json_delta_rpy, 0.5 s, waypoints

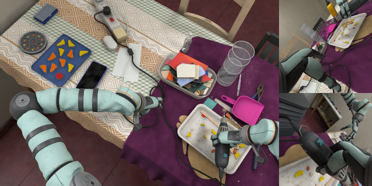R 517 -32 111, 1 1 -100, -35 94 1, 29, tips 12 14 105, 18 57 107, 2 54 106. L 471 243 132, 0 0 -100, -91 42 0, 81, tips 13 10 103, 18 -89 104, 3 -90 105. Base. Camera 61 98 1155, 40 19 -90, 54 -84 7

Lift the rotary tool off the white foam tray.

{"right": {"position": {"x": 0.0, "y": -0.2, "z": 5.8}, "rotation": {"roll": -0.1, "pitch": 0.2, "yaw": 0.0}, "grip": 0.16, "thumb": {"thumb_x": 0.1, "thumb_y": 14.7, "thumb_z": -2.0}, "index": {"index_x": -0.5, "index_y": -10.8, "index_z": -2.5}, "middle": {"middle_x": 0.6, "middle_y": -6.2, "middle_z": -2.3}}, "left": {"position": {"x": -0.1, "y": -0.1, "z": 0.0}, "grip": 0.96, "index": {"index_x": -2.5, "index_y": 0.0, "index_z": 0.0}, "middle": {"middle_x": 0.0, "middle_y": 26.6, "middle_z": -6.0}}, "base": {"forward": -0.1, "left": -0.2, "turn_left": 0.0}}
